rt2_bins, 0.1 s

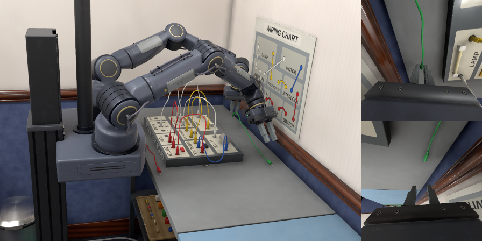R 648 -126 115, 20 -63 -75, 95 31 0, 28. L 647 229 89, 4 18 -98, -98 19 0, 11. Base. Camera -101 -1431 750, 27 89 -37, 96 -27 6

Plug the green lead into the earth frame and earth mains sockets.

0 129 131 126 125 126 130 191 127 127 132 116 131 132 255 128 128 128
